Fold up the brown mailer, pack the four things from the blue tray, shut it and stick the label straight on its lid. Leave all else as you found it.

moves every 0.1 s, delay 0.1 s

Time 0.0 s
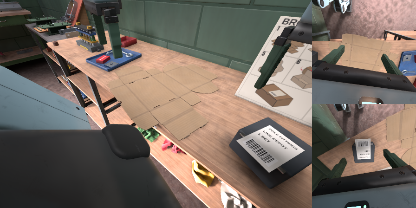C541 R555531290501600500444500583110e574497218 L469529341500600499444501583110e400488311 E557541

hold
R500498500 L500498500
R500493500e501500502 L500493500e498501506
R499487500e502497503 L499487500e497498510
R499482500e501492503 L499483500e497492510
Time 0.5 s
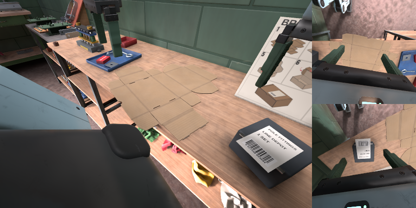C541 R556530291501600500444500583110e575500219 L469528341500600499444501583110e400491313 E557541

R499477500e499488503 L500478499e498488508
R500474499500500499500e497485503 L500474499500500499500e499486507
R501475500e496483502 L500475500e499484505
R500476500e496482501 L500476500e500482504
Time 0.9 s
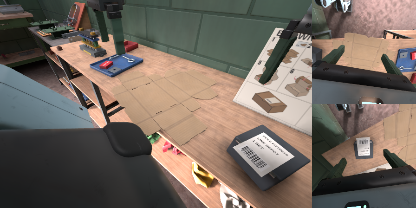C541 R557529292502600501444500583110e576501222 L471527342501600499444501583110e401493317 E557541

R500478500e497482500 L500478500e500482504
R500479500e497482500 L500479500e500482504
R500479500e497481500 L500479500e500482503
R499478500e497481500 L500479500e500482503
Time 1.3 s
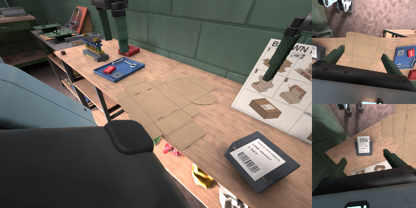C541 R559528293502600501444500583110e576503223 L473526343501600499444501583110e403495320 E557541

R500478500e497481500 L500479500e499482503
R500479500e497481499 L500479500e499481503
R500479500e497480499 L500478500e499480502
R500479500e496480499 L500478500e499480502
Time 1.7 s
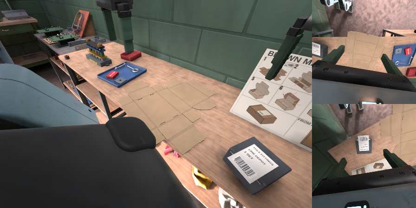C541 R562529295502600501444500583110e577504225 L476527345501600499444501583110e406496324 E557541

R500479500e495480499 L500479500e499480502
R500481500e496482499 L500481500e498481503
R500483500e496482499 L500483500e498480504
R501487501e497483498 L501487501e498480504
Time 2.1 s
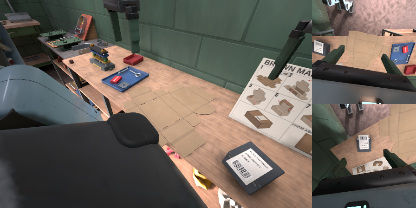C541 R566531298502600501444500583110e579507228 L480529348501600499445501583110e409498328 E557541

R501494501500500501500 L502493501e500488505
R502501501 L502499501500500501500e502497505
hold
hold
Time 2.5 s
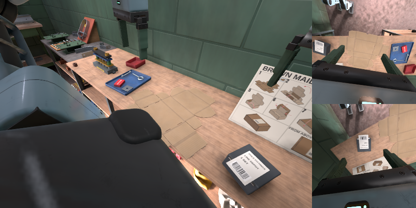C541 R569535300500600500444500583110e581510229 L483533350499600499445500583110e412500331 E557541

hold
hold
hold
B500502501
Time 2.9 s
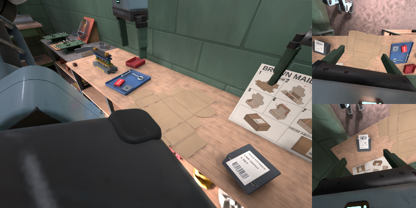C541 R569535300501600501444500583110e581509229 L483532350500600499445500583110e412500331 E557541

B499505502
B498508503
L498500501 B497512504
B496515505
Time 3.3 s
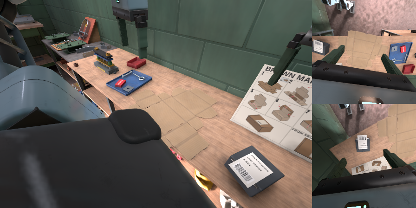C541 R569535300501600501444500583110e581509228 L483532350500600500444500583110e412500330 E557541

B495518506
B495520507
B494523508
B493526508
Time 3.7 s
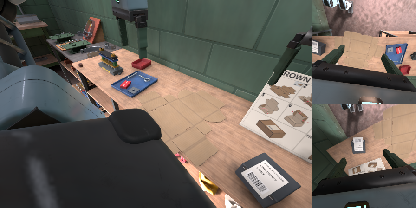C541 R569535300501600501444500583110e581509229 L483532350500600499444500583110e411500331 E557541

B493529509
B492530510
B491532512
B491534512
